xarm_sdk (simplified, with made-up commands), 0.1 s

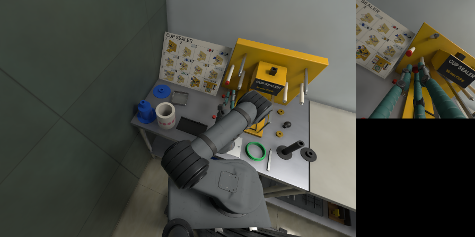R 531 -125 180, 95 -32 -2, -7 -25 97, 19. Base. Head -1 60. Camera 6 168 840, 50 -1 -87, -2 -100 0
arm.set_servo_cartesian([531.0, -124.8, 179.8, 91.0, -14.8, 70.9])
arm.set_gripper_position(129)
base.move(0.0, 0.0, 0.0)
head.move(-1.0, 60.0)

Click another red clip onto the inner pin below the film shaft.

arm.set_servo_cartesian([520.3, -145.8, 175.7, 90.1, -14.6, 66.4])
arm.set_gripper_position(0)
base.move(-0.1, 0.0, 0.0)
